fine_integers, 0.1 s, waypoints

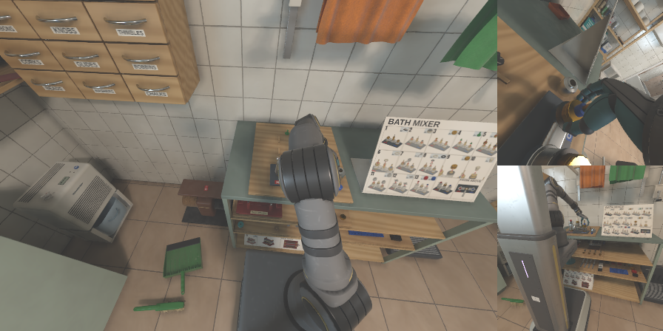R 490 -80 853, 0 1 -100, -10 -99 -1, 48, tips 12 9 105, 18 69 105, 4 69 106. Base. Camera 16 166 1405, 63 6 -77, 9 -100 0
49007,-8031,85277,-31323,1623,15,4802,1240,868,10464,1756,6922,10532,356,6937,10555,0,0,0

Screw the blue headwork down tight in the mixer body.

49148,-7839,85281,-30537,-7213,-35,4786,1241,878,10465,1755,6933,10531,359,6908,10557,20,20,12
